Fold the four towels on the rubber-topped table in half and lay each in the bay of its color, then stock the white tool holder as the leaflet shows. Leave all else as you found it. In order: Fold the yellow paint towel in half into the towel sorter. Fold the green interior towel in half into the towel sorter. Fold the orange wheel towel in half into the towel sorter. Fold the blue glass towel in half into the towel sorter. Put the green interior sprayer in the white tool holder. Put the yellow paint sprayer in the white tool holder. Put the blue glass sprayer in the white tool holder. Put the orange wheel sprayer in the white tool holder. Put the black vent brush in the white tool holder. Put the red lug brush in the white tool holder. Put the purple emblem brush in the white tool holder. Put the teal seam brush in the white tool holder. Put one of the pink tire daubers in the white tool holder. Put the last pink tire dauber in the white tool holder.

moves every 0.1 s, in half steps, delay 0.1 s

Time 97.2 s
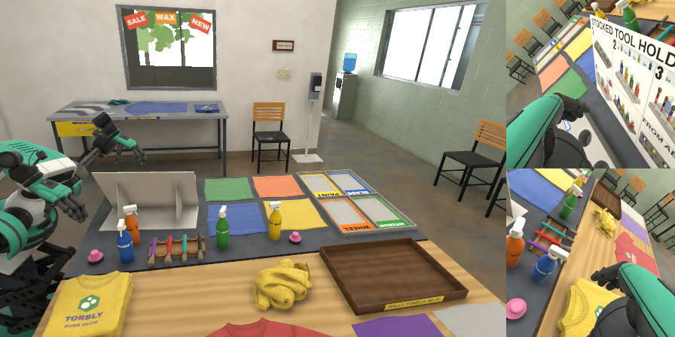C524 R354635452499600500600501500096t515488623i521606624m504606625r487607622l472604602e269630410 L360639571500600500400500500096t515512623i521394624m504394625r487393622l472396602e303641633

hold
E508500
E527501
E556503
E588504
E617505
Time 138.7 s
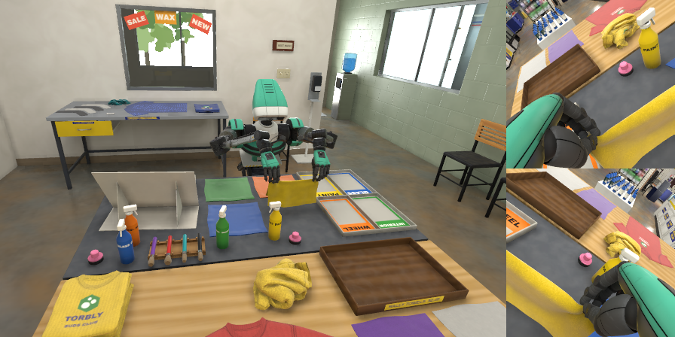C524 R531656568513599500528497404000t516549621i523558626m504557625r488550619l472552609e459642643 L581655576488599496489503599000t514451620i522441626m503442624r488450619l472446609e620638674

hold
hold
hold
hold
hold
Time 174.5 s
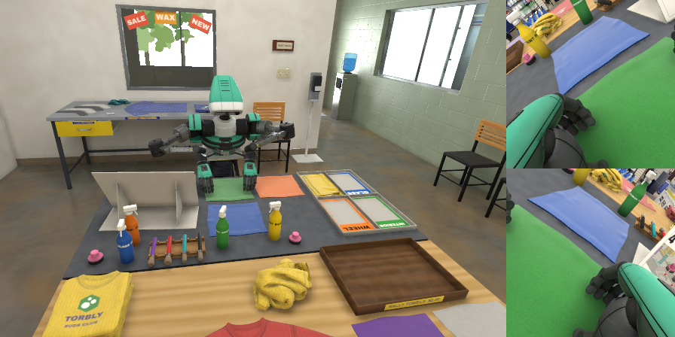C524 R448695615512599501527498404050t515515624i521579625m504580626r487580621l472582609e360661678 L495693622488599497489502599050t515485624i521421625m504420625r487420621l472419609e561635707

R500506500 L500506500
R499506502 L500504500
R499506502 L499504502
R500504500 L499506502
R500504500 Lm501500500
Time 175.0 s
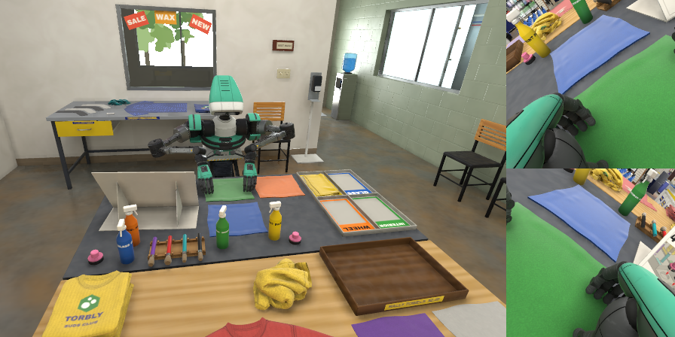C524 R447696615512599501527498404050t515515624i521579625m504580626r487580621l472582609e360661678 L495695622489599497489502599050t515485624i521421625m504421625r487420621l472419609e561636707

Rm500499499
Rt501499500
hold
Rt500501500i500498500m500497500r500498500l500498500 Lt500499500i500502500m500502500r500502500l500502500
Rt500506500i500497500m500499500r500495500l500494500 Lt501492499i500504500r500506500l500505500
Rt501516498i500492499m500497500r500495500 Lt501482497i500509499m500504499l500505500
Rt502526495i499488498m500494499r500496500 Lt502476495i500511498m500507499r500504500l500504500
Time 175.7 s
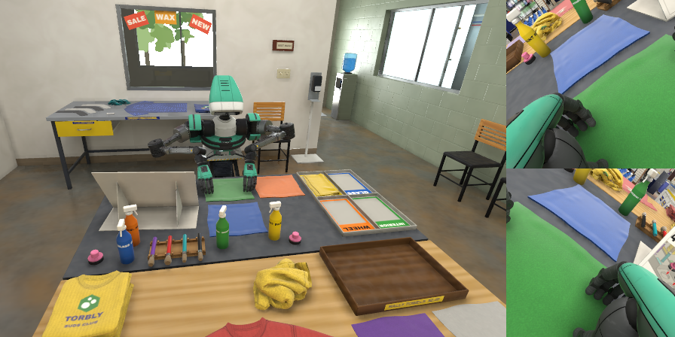C524 R447697615512599501527498404047t515516624i521577625m504579625r487577622l472578609e360661678 L496695622489599496489502599045t515482624i521424625m504421625r487424622l472422609e561636707

Rt502528493i499487498m500491499r500496500l500497500 Lt501480496i500510498m500508499r500504500l500504500
Rt501516496i500491499m500491499r500494500l500495500 Lt500492499i500505500m500507500r500505500l500505500
Rt500501501i500497500r500493500l500493500 Lt499502502i500501501r500506500l500506500
Rt499494503r500495500l500496500 L499502502t499506502i500499501l500503500
Rt499488503i500505501m500499500r501500500l500501500 Lt499509502i500496501m500503500r501500500l500499500
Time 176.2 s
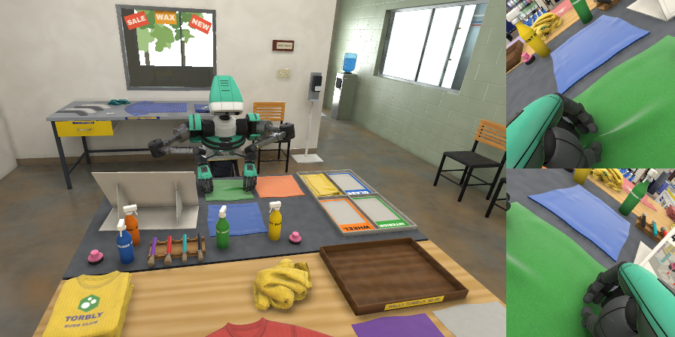C524 R448697614512599501527498404010t516542620i520563623m504571624r487569622l472570609e360661678 L496695622489599496489502599018t516463622i521434624m504427625r487431622l472430609e561636706

Rt499483504i501509502m500502501r500504500l500505500 Lt499513502i500494501m500501500r500496500l500495500
Rt499483503i501509502r500505500l500505500 Lt499513502i500494501m500500501r500495500l500495500
Rt499487502m500502501r500505500 Lt500511501
R500502500t499489501i500502500m500502501r500504500 Lt500509501i500498500m500501500
Rt499490501m500503501r500501500 Lt500507501
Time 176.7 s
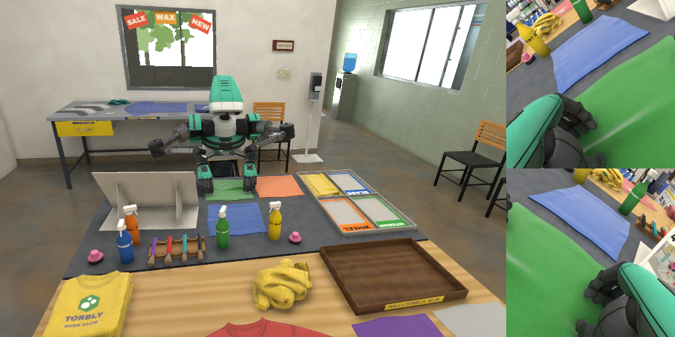C524 R447697615512599501527498404032t515525624i521573626m504572625r488573622l472575609e360661678 L496695622489599496489503599036t515478624i521428625m504426626r487427622l472425609e561636706

Rt499490501
Rt500500501i500498500m500501501r500494500l500495500 Lt500497500i500502500r500504500l500504500
Rt500507499i500495499m500499500r500493500l500494500 Lt501485497i500508498m500504499r500506500l500506500
Rt501514497i500492498m500497499 Lt502474493i500513497m500507498
Rt501514497i500493499m500496499r500497500l501497500 Lt502473492i499513497m500509498r500503500
Rt501517495i499492499m500494499r500498500 Lt502478492i499512497m500510498r500503500l501503500
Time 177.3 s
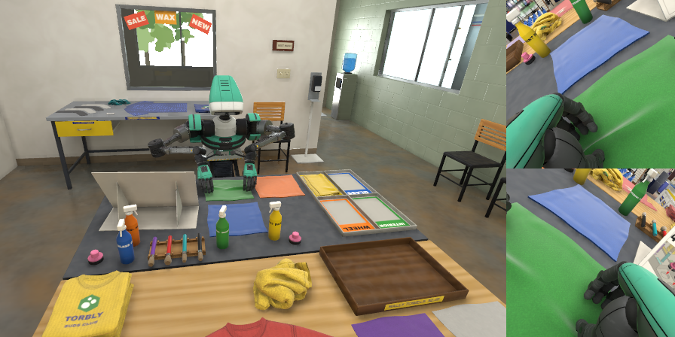C524 R447697615512599501527498404026t516529623i521568624m504572625r488568622l472570609e360661678 L495695622489599496489502599020t516466622i521436624m504428625r487432622l472430609e561636706

Ri499494499m500494499r500497500l500498500 L499502502t501492498i500507499r500505500l501504500
R499502502t501512496i500492498m500492499r500496500l500497500 Lt501495499i500506499m500506499r500505500l500505500
Rt498483505i501506502m500498501r500501500l500502500 Lt500499500i500505499m500503500r500506500l500505500
Rt498483506i501506502m500498501r500501500l500501500 Lt499500501m500502501r500506500l500504500
Ri500505502r500501500 L499504502t499504502i500503500m500501501l500503500
